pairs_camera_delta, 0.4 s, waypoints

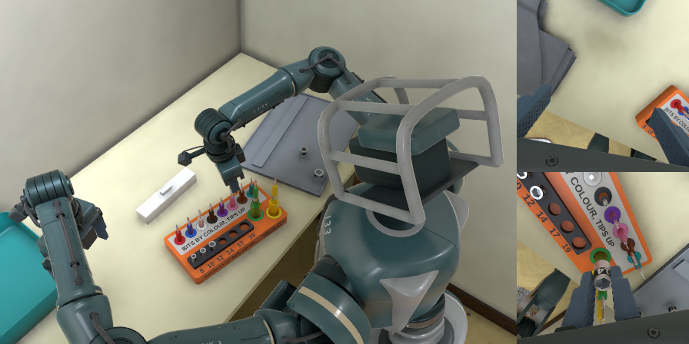R -62 28 1143, 16 59 79, -41 -69 60, 18. L -342 169 922, 0 66 75, 37 -70 61, 110. Base. Camera 1060, 1 -66 -76

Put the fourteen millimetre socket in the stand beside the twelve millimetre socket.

R: position x=-27 y=+90 z=-7 rotation rx=-0.4 ry=-1.1 rz=-0.9 grip=-18 | L: position x=+0 y=+0 z=+0 | base forward=+0 left=+0 turn_left=+0.0
